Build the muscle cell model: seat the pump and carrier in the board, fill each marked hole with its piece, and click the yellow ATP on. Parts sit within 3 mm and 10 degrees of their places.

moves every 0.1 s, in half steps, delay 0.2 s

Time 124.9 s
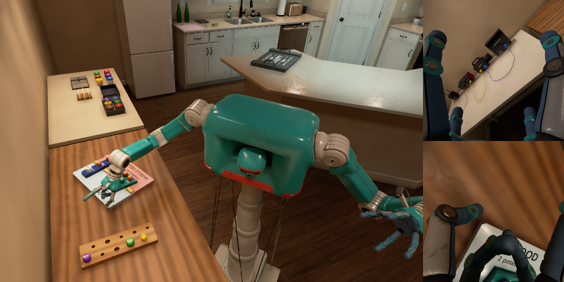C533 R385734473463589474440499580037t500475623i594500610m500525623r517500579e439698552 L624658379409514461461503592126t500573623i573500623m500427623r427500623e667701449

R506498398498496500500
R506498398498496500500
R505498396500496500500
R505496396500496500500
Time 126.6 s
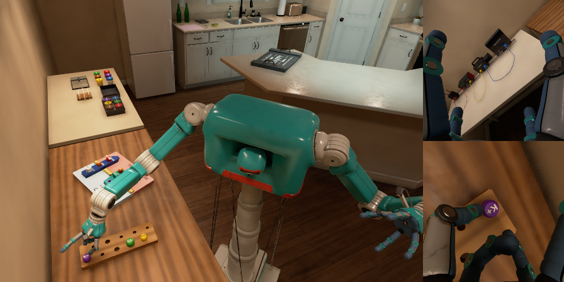C533 R387734416466589470434500575037t500475623i594500610m500525623r517500579e432696498 L624658379409514461461503592126t500573623i573500623m500427623r427500623e667701450

R489530490
R492532494
R495530497
R498526499
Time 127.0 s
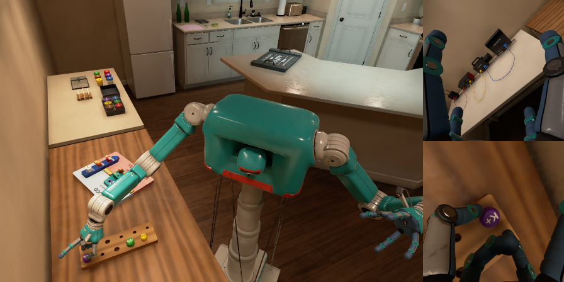C533 R385742414466589470434501575037t500475623i594500610m500525623r517500579e433696495 L624658379409514461461503592126t500573623i573500623m500427623r427500623e667701450

R500518500
hold
R500500502
hold
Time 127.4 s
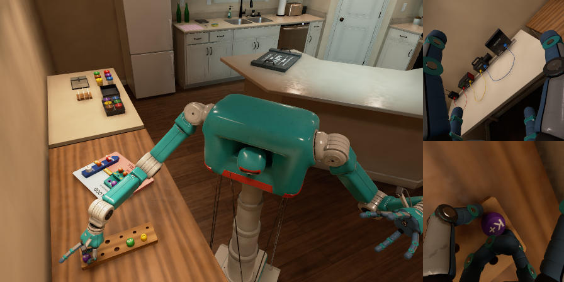C533 R384746414466589470434501575037t500475623i594500610m500525623r517500579e434697494 L624658379409514461461503592126t500573623i573500623m500427623r427500623e667701450

hold
Rt500505500m500493500
hold
R500498502
hold
Rt500502499m500497499
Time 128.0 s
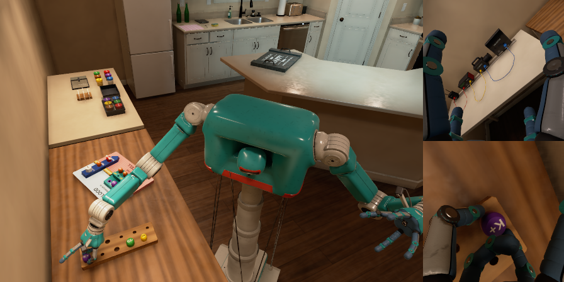C533 R384746414466589470434500575028t500479624i594500610m500520624r517500579e434697494 L624658379409514461461503592126t500573623i573500623m500427623r427500623e667701450

Rt500504499m500496498
Rt500505498m500494498
Rt500505498m500493497
Rt500505498m500492497
Rm500491496
